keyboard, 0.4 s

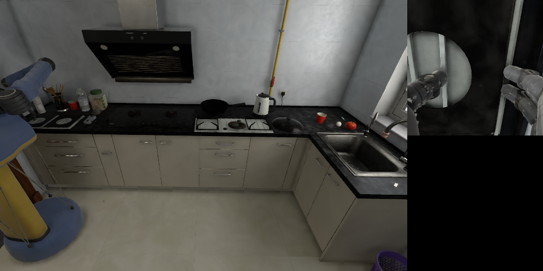R -1673 900 1727, 2 100 0, -100 2 2, 82, tips 0 -53 177, 15 52 178, -15 52 177. Base. Camera 1754, 1 53 85, 100 -1 0

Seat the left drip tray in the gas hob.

> d21 f2 s1 x5 index 0 -2 -1 middle 0 -1 1
